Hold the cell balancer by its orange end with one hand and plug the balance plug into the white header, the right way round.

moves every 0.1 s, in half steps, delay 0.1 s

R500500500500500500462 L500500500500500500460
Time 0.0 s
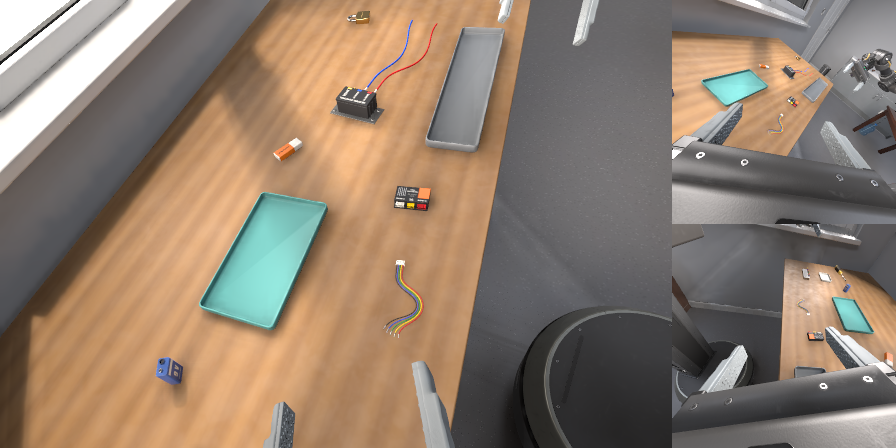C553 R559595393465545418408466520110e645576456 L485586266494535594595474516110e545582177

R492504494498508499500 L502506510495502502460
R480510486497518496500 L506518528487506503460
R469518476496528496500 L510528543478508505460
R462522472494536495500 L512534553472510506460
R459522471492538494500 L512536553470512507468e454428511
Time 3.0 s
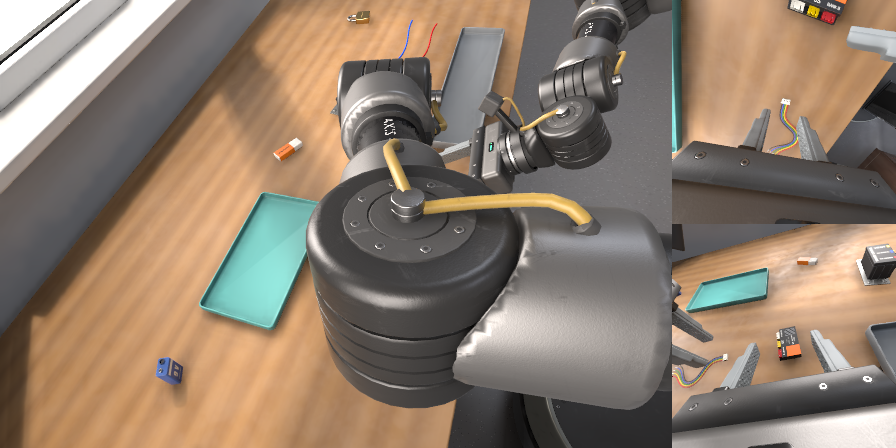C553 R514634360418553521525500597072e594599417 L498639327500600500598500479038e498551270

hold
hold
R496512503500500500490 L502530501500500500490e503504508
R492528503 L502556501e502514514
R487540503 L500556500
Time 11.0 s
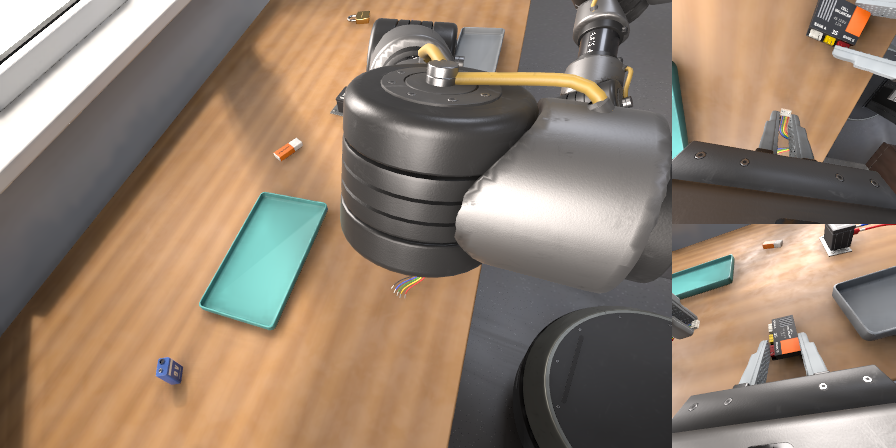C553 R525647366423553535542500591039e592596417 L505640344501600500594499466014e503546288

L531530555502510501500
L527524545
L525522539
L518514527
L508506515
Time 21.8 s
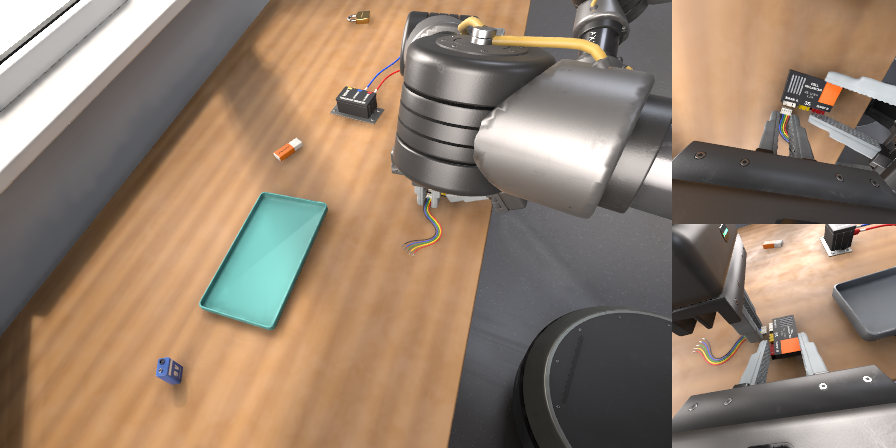C553 R525647366423553535541500591039e592596417 L514648360500600498593499462014e512554306

L500502500500500500510
L500502500500500500505
hold
L500500500
hold
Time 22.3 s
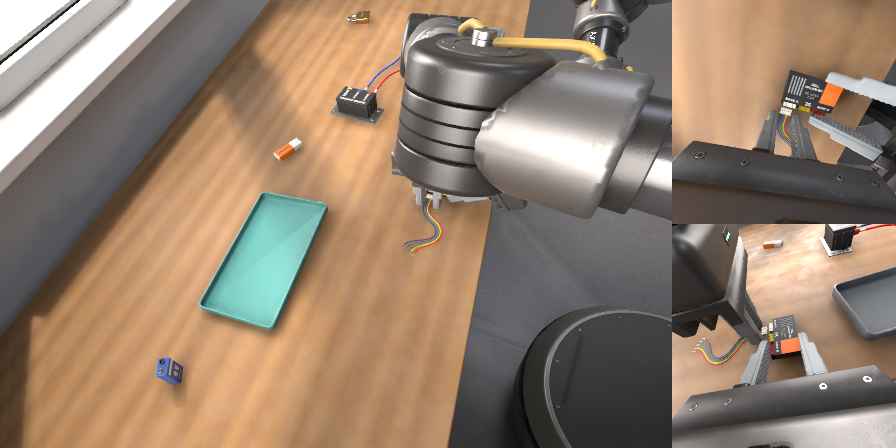C553 R525647366423553535541500591039e592596417 L514649360500600498592499462019e513554306

L502500501
L501500503
hold
L502502501
hold
L500502500500500500481
hold
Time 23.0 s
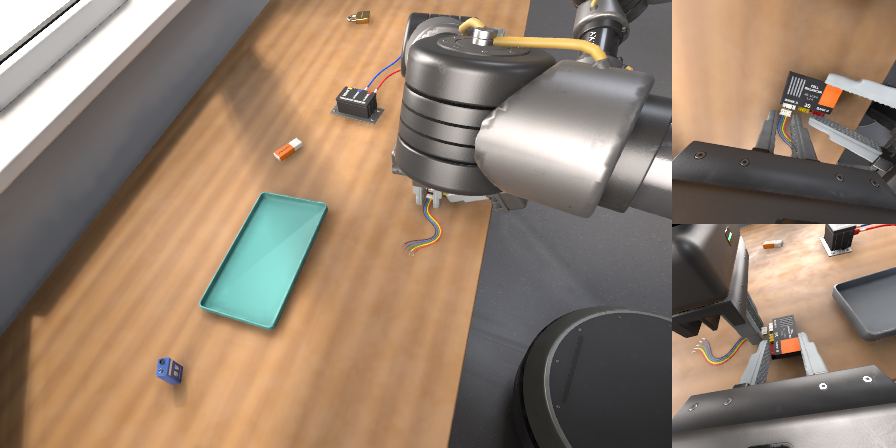C553 R525647366423553535541500591039e592596417 L514649360500600498593499462019e513554306

hold
hold
L502500501
L502498501
L502494501
L500492500
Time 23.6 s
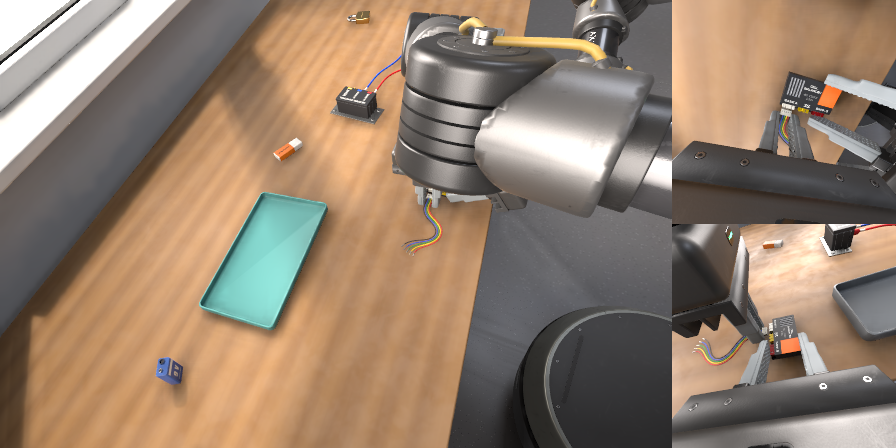C553 R525647366423553535541500591039e592596417 L514649360500600498593499462014e513554306

L499492497
hold
L500498500
hold
hold
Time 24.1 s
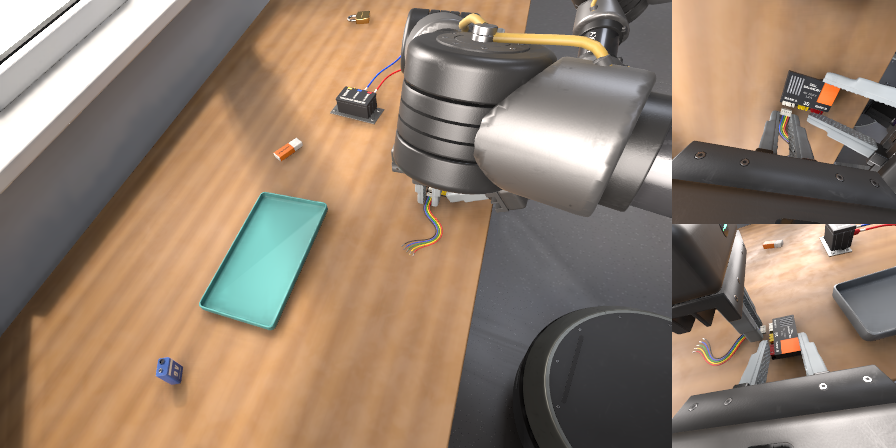C553 R525647366423553535541500591039e592596417 L514648360500600498593499462014e513553306

hold
L501500503
L504500506
L503500508
L504500506
hold
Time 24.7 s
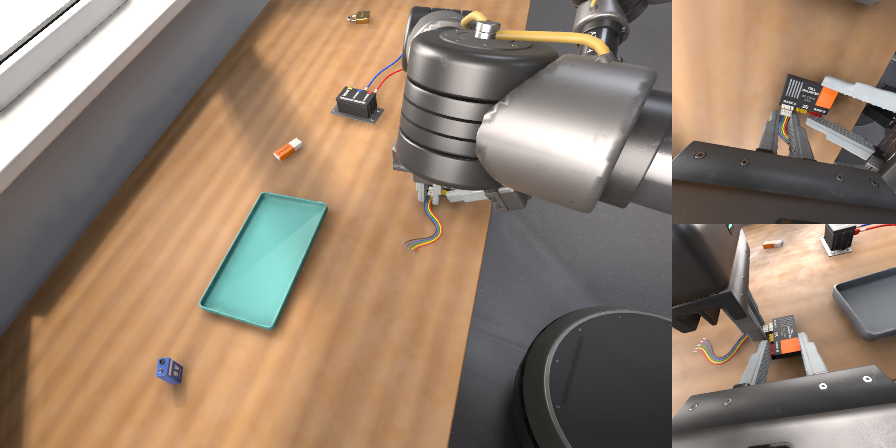C553 R525647366423553535541500591039e592596417 L514648361500600498593499462014e513553307

hold
hold
L501498503
L502498505
L503498508501502498500
L504498511
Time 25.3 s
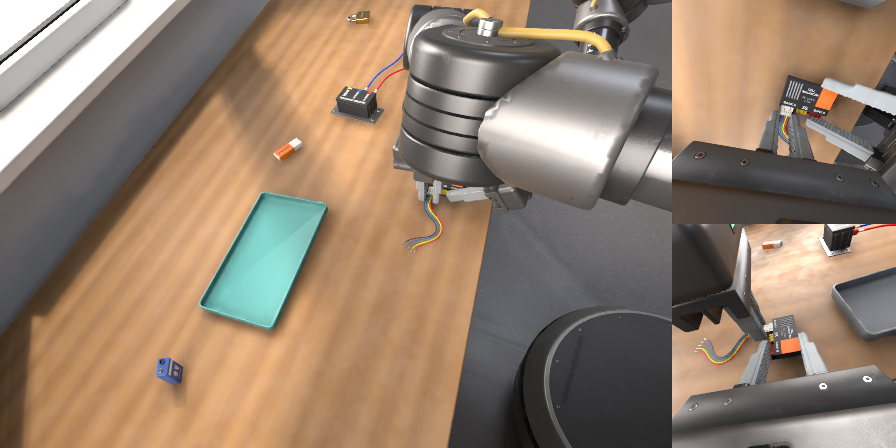C553 R525647366423553536542500591039e592596417 L514648362500600498593499462014e514553308

L504498511503502499500
L504498511
hold
hold
hold
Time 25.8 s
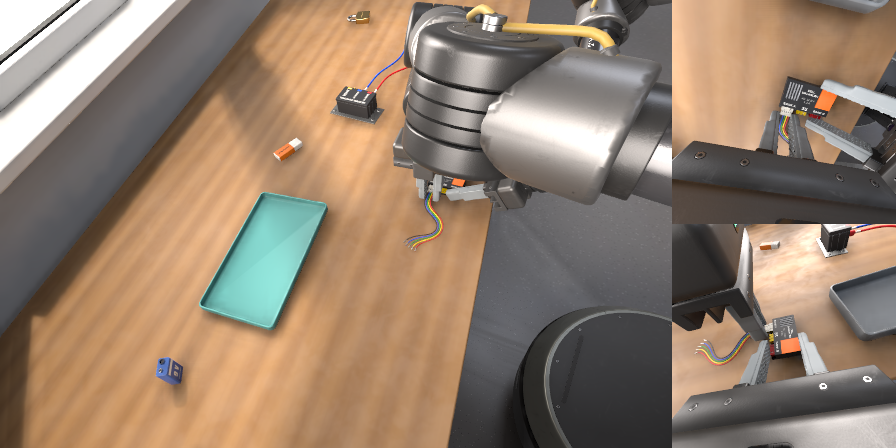C553 R525647367424553537543499590039e592596417 L515648363500600498592499461014e515553309

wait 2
L507498512503502499500
L510500521
L512500521504502497500
L509500518504502497500
hold
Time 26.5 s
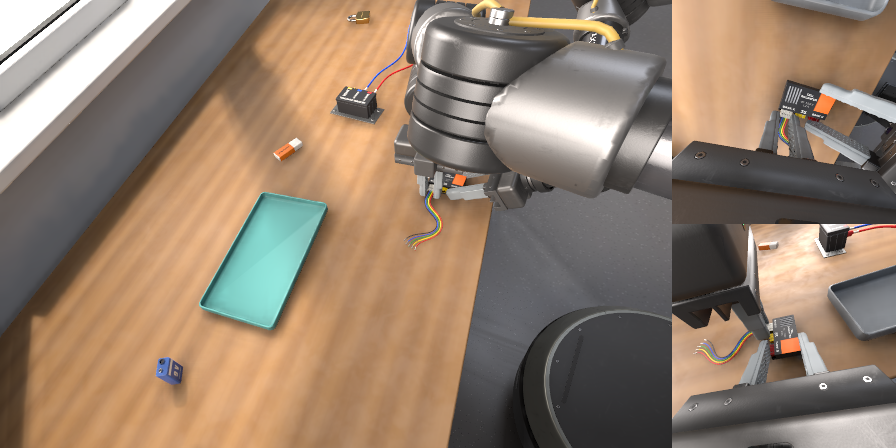C553 R526647367424553538544499590039e592597417 L515648364500600497592499460014e516553310

hold
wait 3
L505500507503498499500
L504498502
L501498498501496498500
L500498496501496498500
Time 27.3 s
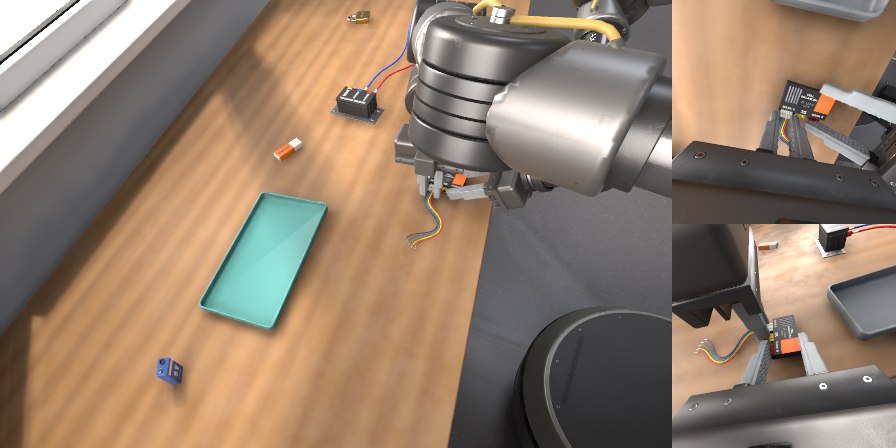C553 R526647367424553537544499590039e592597417 L515647364500600497592499461014e516553311

L499498497500496500500
L501498498500496500500
L500498500
hold
L500498500500500500500
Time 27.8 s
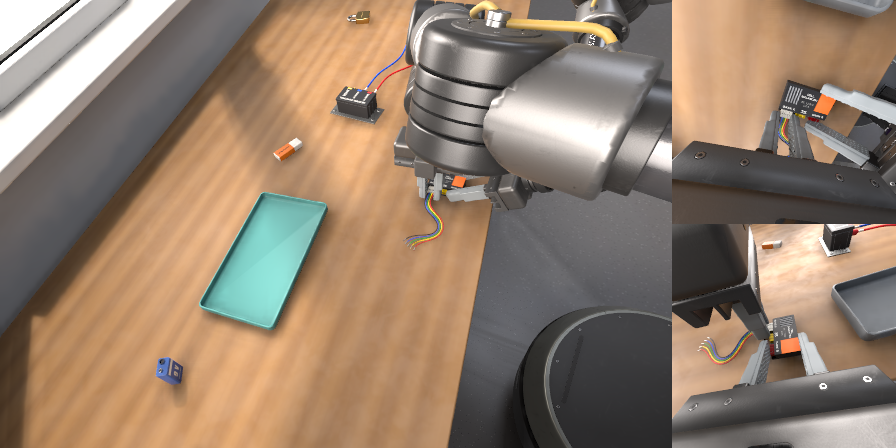C553 R525647366423553536542500591039e592596417 L515647363500600497593499463014e515553310

hold
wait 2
L502500501500500500510
L502500501500500500505
hold
hold
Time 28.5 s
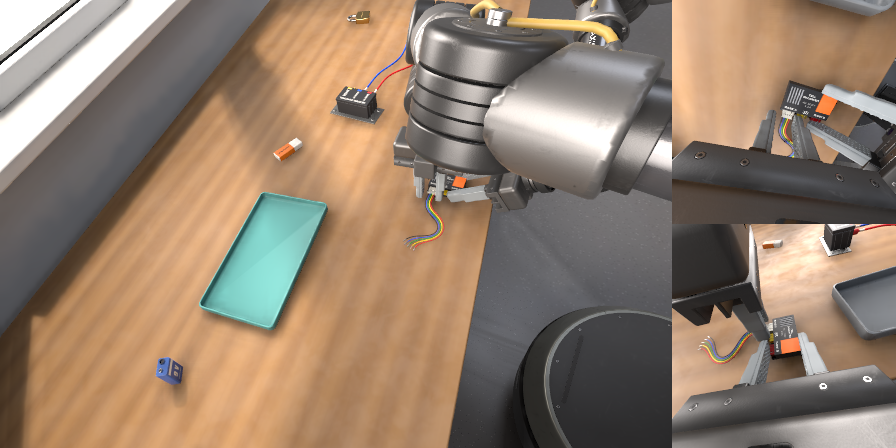C553 R525647366423553535542500591039e592596417 L515647363500600496593499463019e516553310

L500500500
L497502492504506500500
L494502486507514499500
L494502486
hold
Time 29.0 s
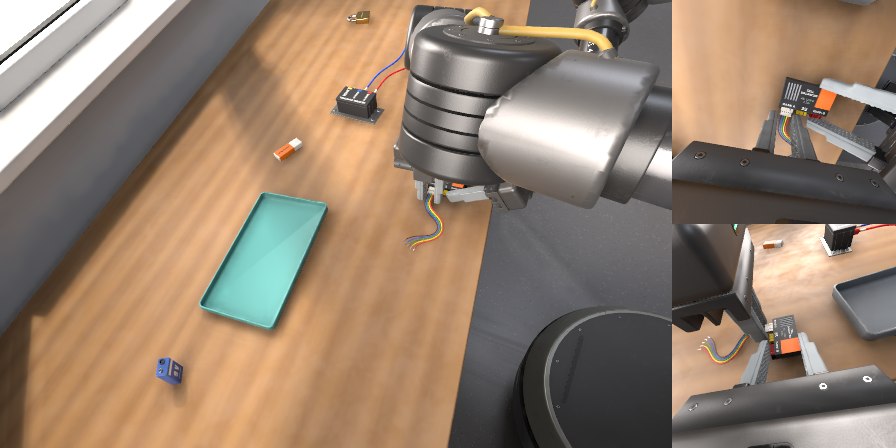C553 R525647366423553535541500591039e592596417 L514648361500600499591500458019e514553307

hold
hold
hold
hold
L501500498502500501492
